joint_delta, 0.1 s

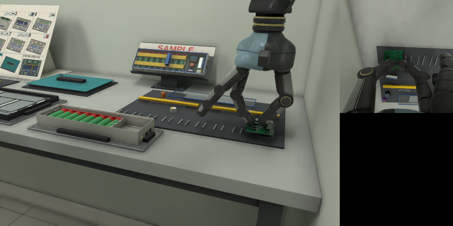R joints 16 53 21 75 -21 55 -127, 871 -52 51, 0 0 -100, -72 69 0, 5, tips 0 -16 176, 30 114 166, 0 12 179, -30 114 165. Torso joints 450. Base. Camera 467 -522 269, 37 86 -34, 92 -39 2

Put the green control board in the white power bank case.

R511446510594509469516495t500503499i500501499m500495499r500501499 B500500500
